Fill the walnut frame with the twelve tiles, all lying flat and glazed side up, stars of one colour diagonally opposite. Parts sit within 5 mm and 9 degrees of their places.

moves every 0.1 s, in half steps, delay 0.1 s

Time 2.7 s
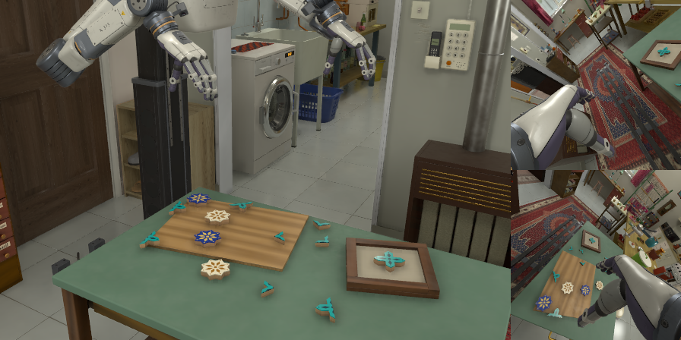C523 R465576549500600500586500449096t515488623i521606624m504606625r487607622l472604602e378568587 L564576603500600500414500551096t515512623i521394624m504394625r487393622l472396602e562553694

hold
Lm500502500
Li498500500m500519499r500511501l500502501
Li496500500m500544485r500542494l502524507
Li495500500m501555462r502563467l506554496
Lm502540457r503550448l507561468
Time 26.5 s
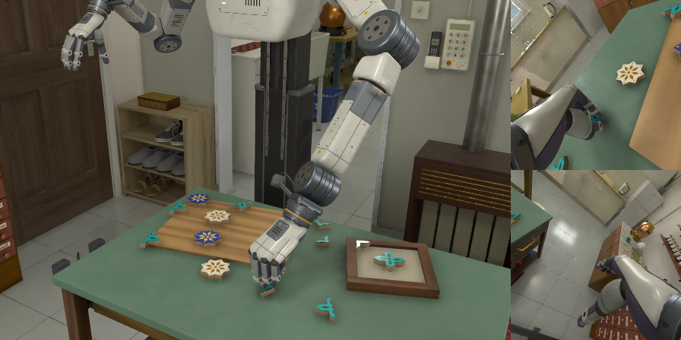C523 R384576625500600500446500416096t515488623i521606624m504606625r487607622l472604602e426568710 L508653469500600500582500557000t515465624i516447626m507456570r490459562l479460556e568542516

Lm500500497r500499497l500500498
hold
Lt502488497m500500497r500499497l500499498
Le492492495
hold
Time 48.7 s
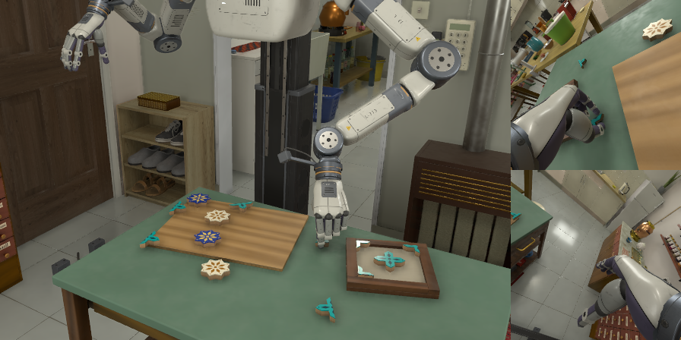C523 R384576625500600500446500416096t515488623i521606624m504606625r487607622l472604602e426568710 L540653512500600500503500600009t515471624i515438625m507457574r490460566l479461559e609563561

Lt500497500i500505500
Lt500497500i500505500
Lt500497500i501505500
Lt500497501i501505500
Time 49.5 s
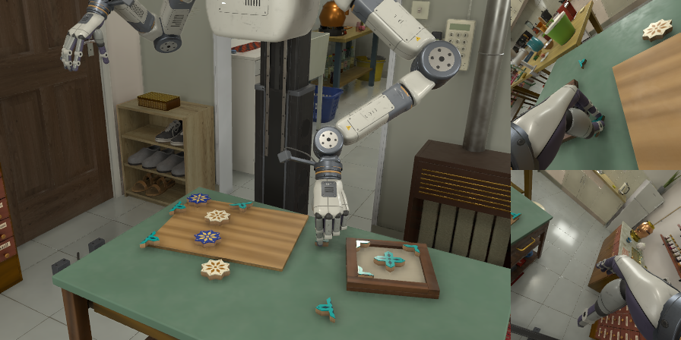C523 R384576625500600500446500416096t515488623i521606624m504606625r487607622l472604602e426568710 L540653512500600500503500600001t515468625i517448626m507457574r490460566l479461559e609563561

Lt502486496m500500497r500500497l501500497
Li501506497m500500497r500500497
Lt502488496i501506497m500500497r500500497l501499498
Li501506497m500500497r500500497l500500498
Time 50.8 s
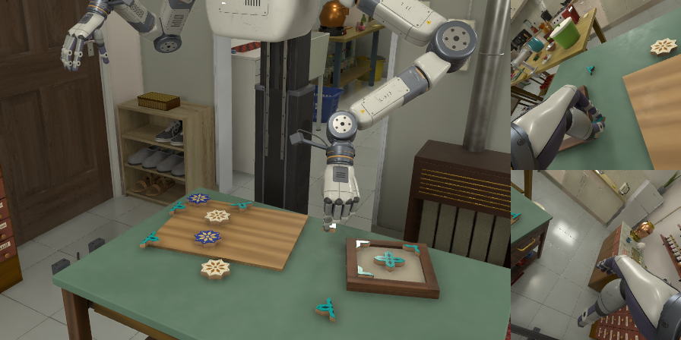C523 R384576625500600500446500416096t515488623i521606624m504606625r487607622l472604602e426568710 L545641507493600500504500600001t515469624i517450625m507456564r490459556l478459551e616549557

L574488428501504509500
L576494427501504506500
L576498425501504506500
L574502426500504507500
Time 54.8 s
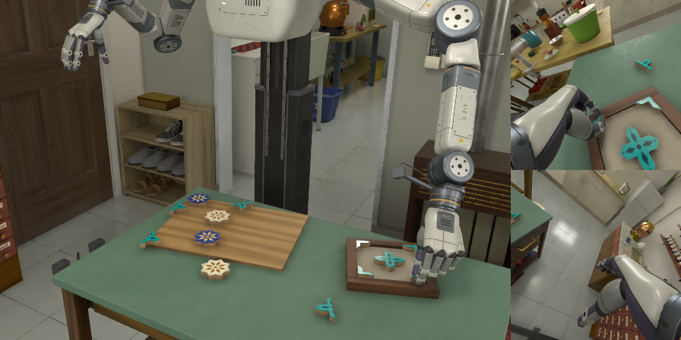C523 R384576625500600500446500416096t515488623i521606624m504606625r487607622l472604602e426568710 L583648469479598502511500599005t516468624i516440625m507456567r490459559l478459553e611539542

L501500502501502497500
L501500506499506491500
L500500504497506488500i499500500m500500501
L501502502499504487500i499499500m500500502r500500502l501500502
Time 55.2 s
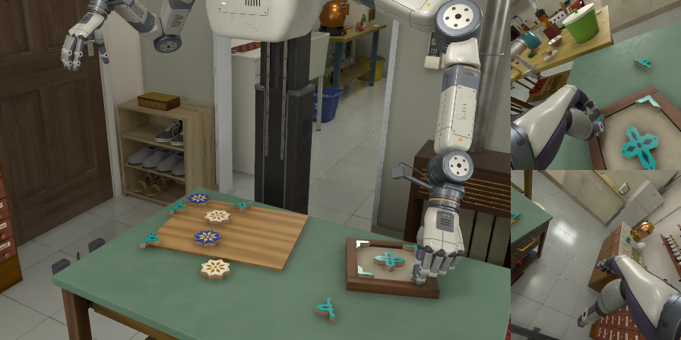C523 R384576625500600500446500416096t515488623i521606624m504606625r487607622l472604602e426568710 L584648469482598502513500599005t516468624i516440625m507456567r490459560l478460554e611538542

L501500497499502487500t499500500r500501503
L500498496497500488500m500500502
L497502499498500485500m499500502r500501503l500500502
L497500499498500485500
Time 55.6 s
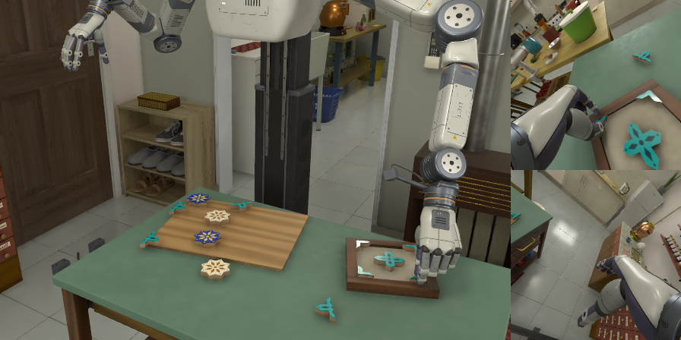C523 R384576625500600500446500416096t515488623i521606624m504606625r487607622l472604602e426568710 L584648469492600501515500599005t515467624i515439625m507456569r490460562l478460556e612538543

L497498502498500489500m500500502r500500502l500500502
L498498504m500500502r500500502
L498498504m500500502
L499498503m500500502
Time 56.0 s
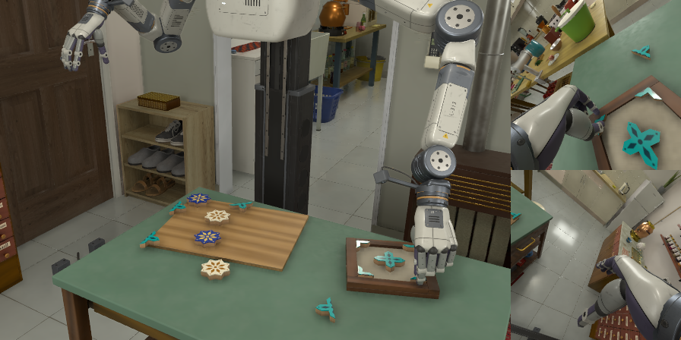C523 R384576625500600500446500416096t515488623i521606624m504606625r487607622l472604602e426568710 L584648470500600500515500599005t515468624i515438625m506456571r490460565l478460558e612539543

Lm500500502l501501501
hold
Lm500500501
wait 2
L500484500t500513500i500487500
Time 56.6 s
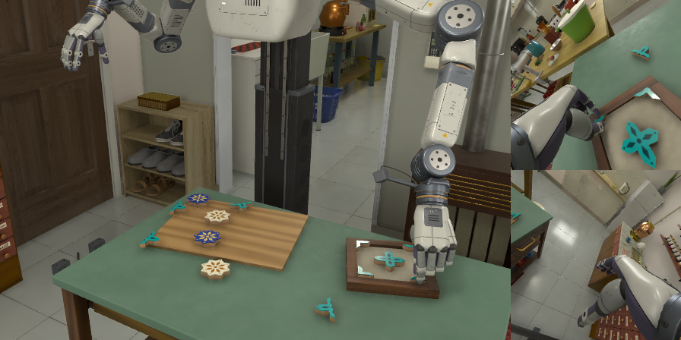C523 R384576625500600500446500416096t515488623i521606624m504606625r487607622l472604602e426568710 L584648470500600500515500599005t515468624i515439625m506456574r490460566l479461559e612539543

L495466499t500518500i500482500
L476458491500498500500
L453460484500496500500t500508500
L425470472500492500500
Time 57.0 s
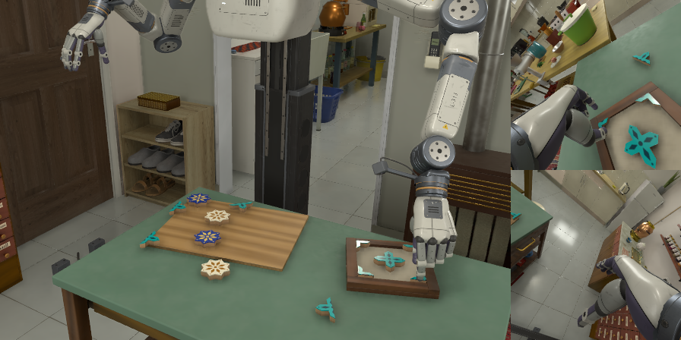C523 R384576625500600500446500416096t515488623i521606624m504606625r487607622l472604602e426568710 L582642469500600500514500599029t515483624i515423625m506456574r490460566l479461559e613534543

L407484465500490500500
L398498461500490500500
L399506462499492498500
L399512462500492500500
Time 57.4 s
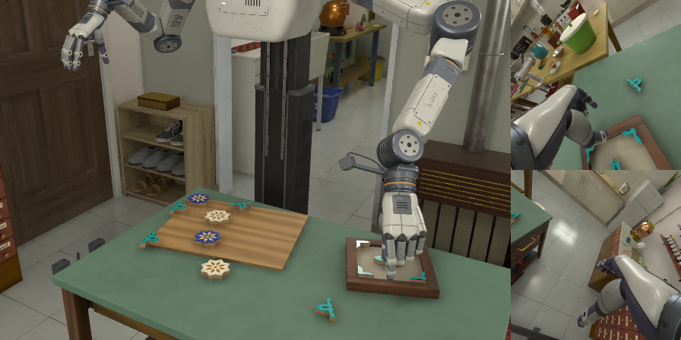C523 R384576625500600500446500416096t515488623i521606624m504606625r487607622l472604602e426568710 L563638462500600500508500600032t515486624i515421625m506456574r490460566l479461559e607541539

L401516463500490500500
L411522467500490500500
L423526471499492498500
L444528480
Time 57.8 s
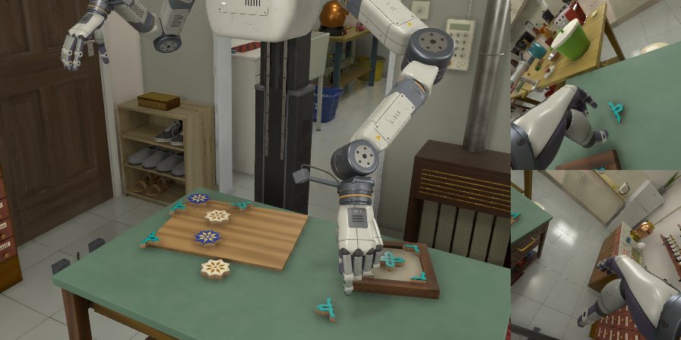C523 R384576625500600500446500416096t515488623i521606624m504606625r487607622l472604602e426568710 L542641454500600500501500600032t515486624i515421625m506456574r490460566l479461559e592554534

L467528487
L485518495498498501500
hold
hold
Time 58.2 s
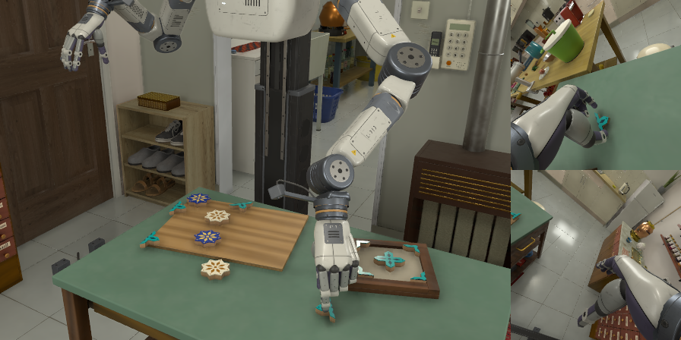C523 R384576625500600500446500416096t515488623i521606624m504606625r487607622l472604602e426568710 L534647451500600500499500600032t515486624i515421625m506456574r490460566l479461559e582560532

hold
hold
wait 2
L503516501t500487500i500512500
L503532501
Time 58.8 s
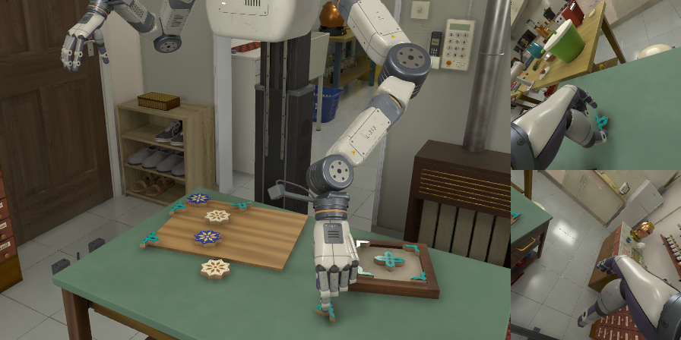C523 R384576625500600500446500416096t515488623i521606624m504606625r487607622l472604602e426568710 L534647451500600500498500600032t515486624i515421625m506456574r490460566l479461559e582560532

L500534500502500499500t500488500i500512500
L500522500t500490500i500512500
L500510500i500508500
Lt500496499i500505499
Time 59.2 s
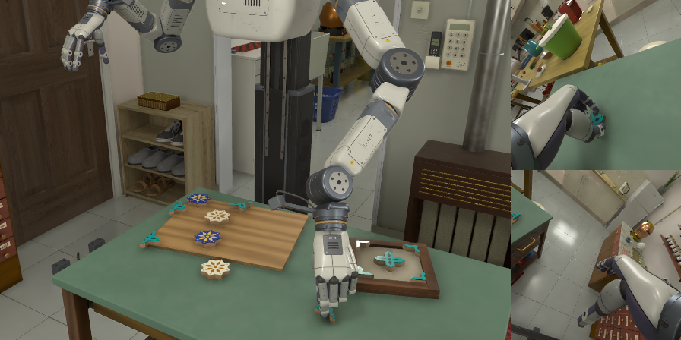C523 R384576625500600500446500416096t515488623i521606624m504606625r487607622l472604602e426568710 L534653451500600500498500600011t515471624i515435626m506456574r490460566l479461559e578563532

L500502500t501491497i502509497m500500497r500500498l500500498
Lt501485495i502515494r500500497
Li502514495m500500497l501500497
Li502514495m500500497r500500497
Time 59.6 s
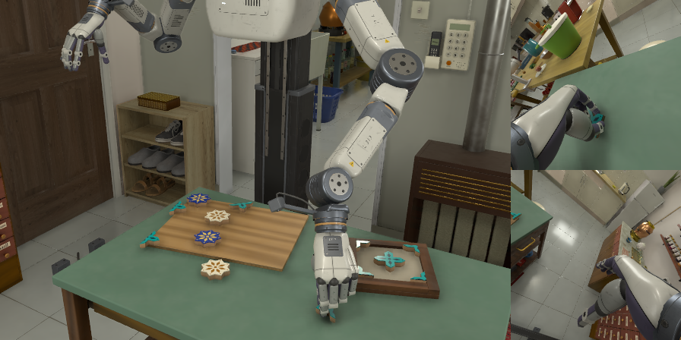C523 R384576625500600500446500416096t515488623i521606624m504606625r487607622l472604602e426568710 L534653451500600500498500600005t515468624i516440625m506456571r490460564l479461557e578563532

Lm500500497r500500497l501499498
Lm500500497l500500498
Lm500500497r500500497l500500498
hold
Lm500500497r500499497l500499498
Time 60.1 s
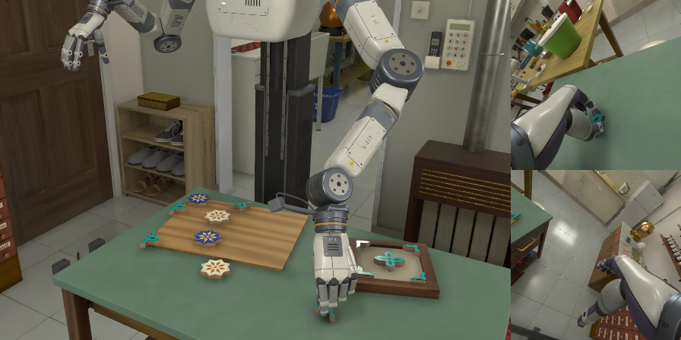C523 R384576625500600500446500416096t515488623i521606624m504606625r487607622l472604602e426568710 L534653451500600500498500600005t515468624i516440625m507456567r490460560l479460554e578563532

hold
L500496500m500500497r500499498l500499498
L500484500
L503468501
L513450506500502500500t502486495m500499499r500499499l500499499
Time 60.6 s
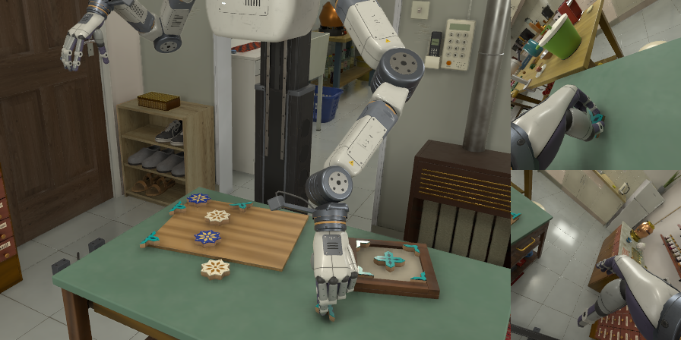C523 R384576625500600500446500416096t515488623i521606624m504606625r487607622l472604602e426568710 L534652451500600500498500600005t515468624i516440625m507456563r490459557l478459552e579563532

L526444517e559458502
L553454534500504500500e577448512
L574470551500506500500r499498499
L586482558501508502500
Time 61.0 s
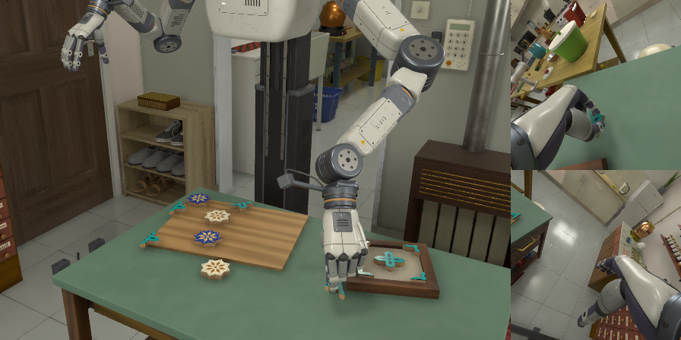C523 R384576625500600500446500416096t515488623i521606624m504606625r487607622l472604602e426568710 L540641455501600500500500600006t515468624i516440625m507455563r490459556l478458551e591555533

L589490559501508502500
L589496559502508499500
L589502559502508499500
L590506558500508500500
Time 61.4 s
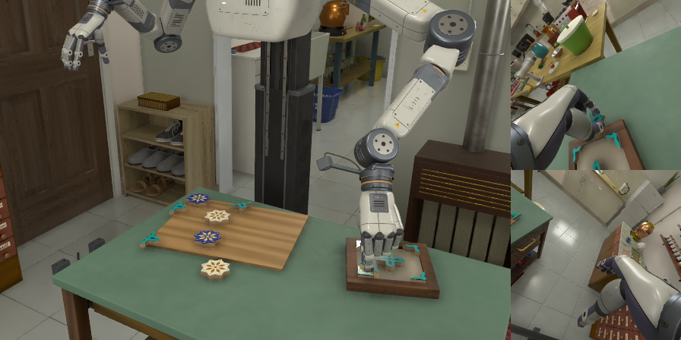C523 R384576625500600500446500416096t515488623i521606624m504606625r487607622l472604602e426568710 L559639468500600500506500600006t515468623i516440625m507455563r490457556l478458551e608542540

L587508557501506502500
L582514556503506501500
L570518547502506499500
L551522535500504500500
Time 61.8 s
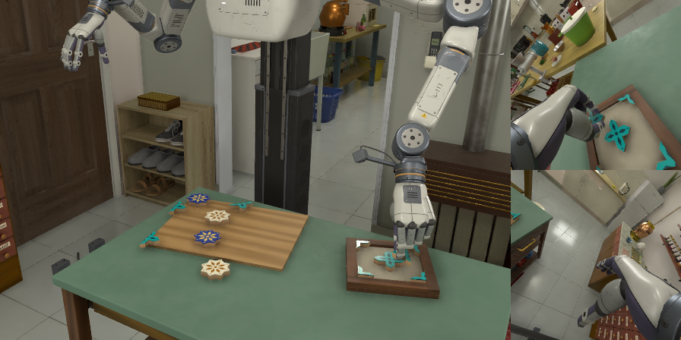C523 R384576625500600500446500416096t515488623i521606624m504606625r487607622l472604602e426568710 L577640480500600500511500599006t515468623i516440625m507455563r490457556l478458551e617530545

L534522522500502500500
L516516511
hold
hold
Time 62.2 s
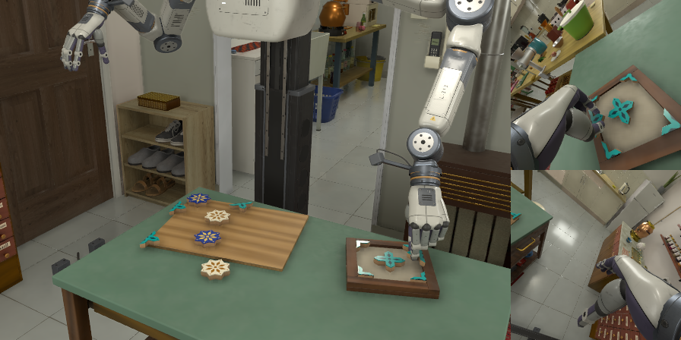C523 R384576625500600500446500416096t515488623i521606624m504606625r487607622l472604602e426568710 L585645486500600501513499599006t515468623i516440625m507455563r490457556l478458551e618530548

hold
hold
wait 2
L500506500500502500500
L499514498499504498500
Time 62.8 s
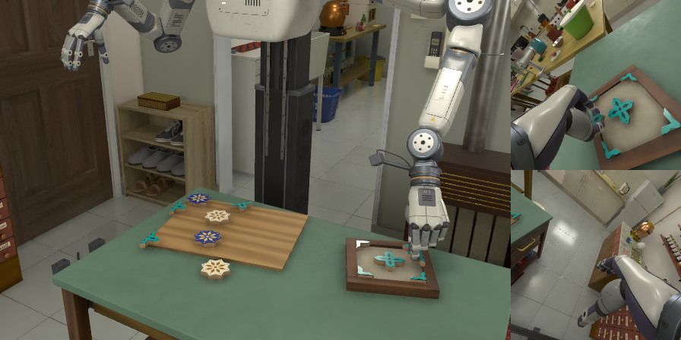C523 R384576625500600500446500416096t515488623i521606624m504606625r487607622l472604602e426568710 L585645486500600501513499599006t515468623i516440625m507455563r490457556l478458551e618530548

L499518498
L500518500
L503514501
L503510501
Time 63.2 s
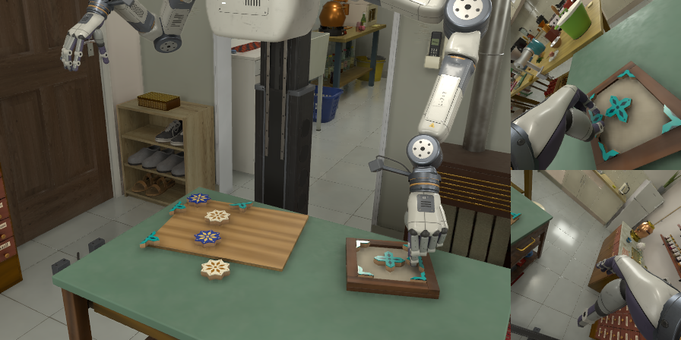C523 R384576625500600500446500416096t515488623i521606624m504606625r487607622l472604602e426568710 L585649486501600500515500599006t515468623i516440625m507455563r490457556l478458551e618533548

hold
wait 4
Lt501493498i501507498
Lt499500500i500501500
Lt500502500i500498500
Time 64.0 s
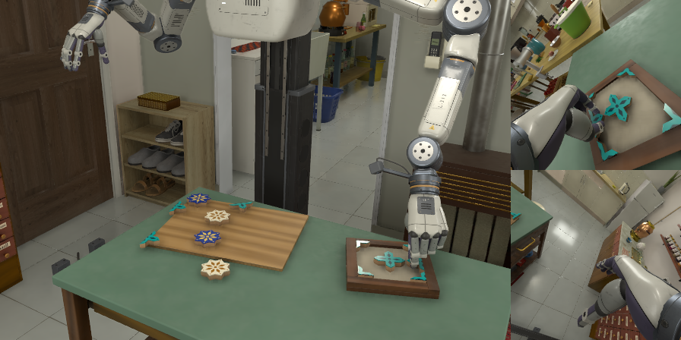C523 R384576625500600500446500416096t515488623i521606624m504606625r487607622l472604602e426568710 L586649486501600500515500599006t515468624i516439625m507455563r490457556l478458551e617535549

Lt500503500i500497500
hold
hold
Li500498500m500500502r500501502l500501501
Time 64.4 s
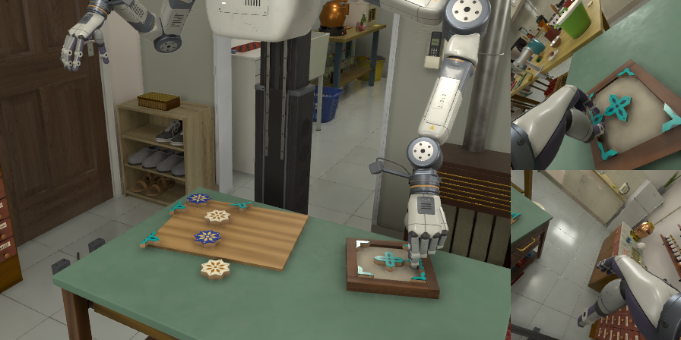C523 R384576625500600500446500416096t515488623i521606624m504606625r487607622l472604602e426568710 L586649486501600500515500599010t515471624i516437625m507455563r490457556l478458551e617535549

Lt500501500i500498500m500502507r500502506l501502505
Li500498500m500501505r500501505l500502504
Lt500502501m499501507r500501503l501501506
Lm499500505r501502504
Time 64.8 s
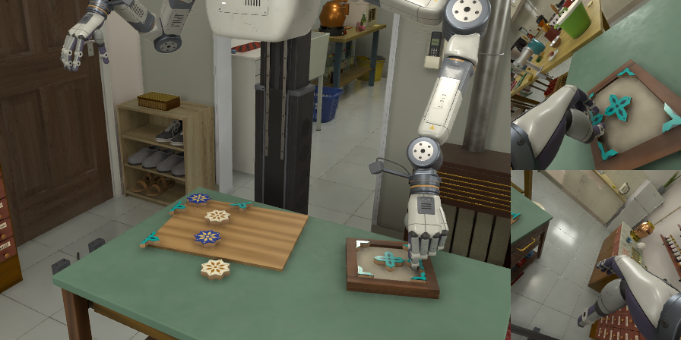C523 R384576625500600500446500416096t515488623i521606624m504606625r487607622l472604602e426568710 L586649486501600500515500599012t515472624i516434625m507456568r490459561l478460555e617535549

Lm500500505l501501504
Lr500501503l500500502
L500490500t500512500i499488500m500500502l500500501
L500476500r500499501
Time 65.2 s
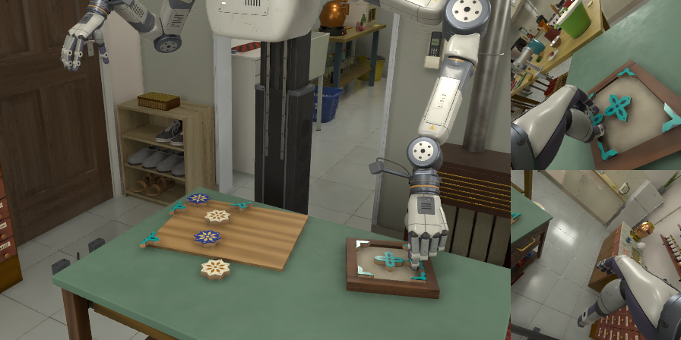C523 R384576625500600500446500416096t515488623i521606624m504606625r487607622l472604602e426568710 L586649486501600500515500599014t515474625i516433625m507456574r490461565l478461559e617535549

L490462506500504500500i500490500r500499501
L472456519500510500500r500499501
L450462537500518500500i500499500
L429474553500526500500
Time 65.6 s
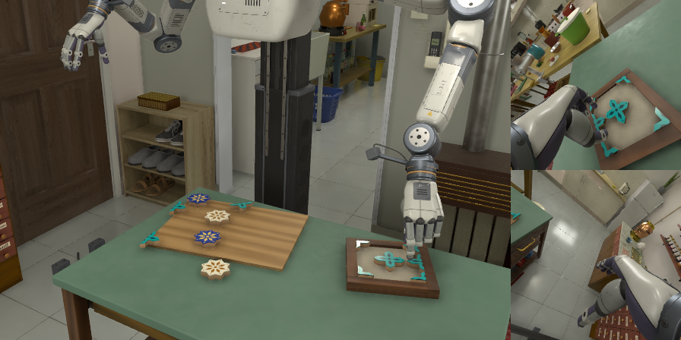C523 R384576625500600500446500416096t515488623i521606624m504606625r487607622l472604602e426568710 L581641489501600500520500598031t515485625i515421625m506457574r490460566l478461559e619527547

L418486562501530502500
L414490563501532502500
L414494563500532500500
L414496563500532500500e494520497
